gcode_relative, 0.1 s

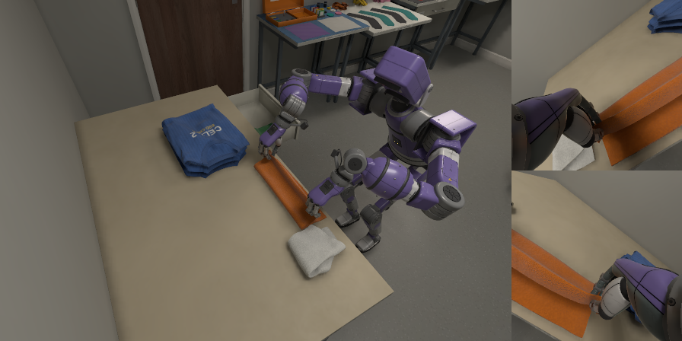R 639 -142 866, -6 0 -100, 100 0 -6, 4, tips 16 39 122, 21 58 125, 4 59 124, -12 55 122. L 636 160 867, -5 0 -100, -100 0 5, 4, tips 16 -41 123, 21 -59 125, 4 -61 124, -13 -56 122. Base. Camera 1125 583 1697, -34 -60 -73, -88 48 2

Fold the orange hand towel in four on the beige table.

T1 G91 G1 X1.6 Y0.0 Z3.1 A0.0 B0.0 C0.0 S0.0
T2 G91 G1 X1.8 Y0.6 Z2.8 A0.0 B0.0 C0.0 S0.0
